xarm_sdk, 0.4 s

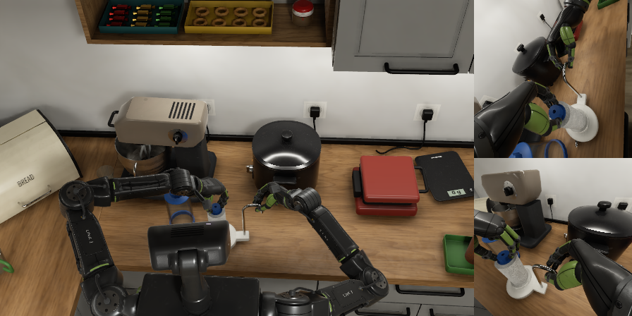R 521 -111 173, -9 64 -77, 99 14 1, 10, tips 15 34 125, 23 59 125, 7 59 125, -10 40 67, -21 39 60. L 503 26 182, 0 1 -100, -71 71 0, 26, tips 15 -27 124, 24 -67 125, 6 -70 126, -10 -43 56, -22 -42 51. Camera -603 -194 1637, 67 9 -74, 8 -100 -4
right.set_servo_cartesian([520.9, -110.6, 173.5, 179.6, -40.0, 98.3])
right.set_gripper_position(90)
right.move_thumb(15.3, 34.1, 124.7)
right.move_index(23.3, 59.2, 125.1)
right.move_middle(6.5, 59.2, 124.8)
right.move_ring(-9.8, 40.2, 66.6)
right.move_little(-21.5, 39.2, 60.1)
left.set_servo_cartesian([502.7, 26.3, 181.7, 179.8, 0.5, -135.2])
left.set_gripper_position(231)
left.move_thumb(14.6, -27.1, 124.3)
left.move_index(23.6, -66.8, 125.0)
left.move_middle(5.8, -69.7, 125.7)
left.move_ring(-10.1, -42.6, 56.0)
left.move_little(-21.8, -41.6, 51.0)

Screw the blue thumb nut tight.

right.set_servo_cartesian([520.8, -111.0, 173.5, 179.4, -40.0, 98.4])
right.set_gripper_position(87)
right.move_thumb(15.3, 34.4, 124.6)
right.move_index(23.4, 59.4, 125.1)
right.move_middle(6.5, 59.3, 124.8)
right.move_ring(-9.8, 40.2, 66.7)
right.move_little(-21.3, 39.2, 60.2)
left.set_servo_cartesian([502.0, 24.7, 180.6, 179.8, 0.0, -171.0])
left.set_gripper_position(98)
left.move_thumb(16.6, -46.1, 118.3)
left.move_index(22.6, -58.7, 123.0)
left.move_middle(5.8, -58.7, 121.7)
left.move_ring(-10.7, -42.1, 56.6)
left.move_little(-21.4, -41.4, 51.3)
